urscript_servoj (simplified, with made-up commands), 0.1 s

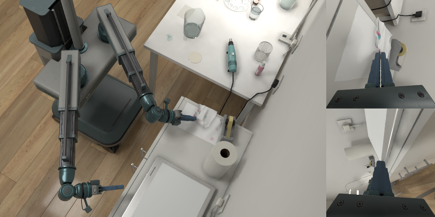R joints 56 109 109 71 -96 -165, 567 -541 876, 72 61 -33, -43 2 -90, 0. L joints -36 99 101 -59 -77 -7, 694 -58 837, 68 55 -50, 39 31 87, 2. Torso joints 467. Camera 810 -786 2423, -16 40 -90, 87 49 6
right: servoj([0.9811, 0.109, 0.109, 1.2317, -1.6737, -2.8820])
right: rq_move(255)
left: servoj([-0.6366, 0.099, 0.101, -1.0382, -1.3491, -0.1270])
left: rq_move(249)
set_torso([0.467])

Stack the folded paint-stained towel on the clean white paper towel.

right: rq_move(254)
left: servoj([-0.6707, 0.109, 0.111, -1.0067, -1.4235, -0.0992])
left: rq_move(255)
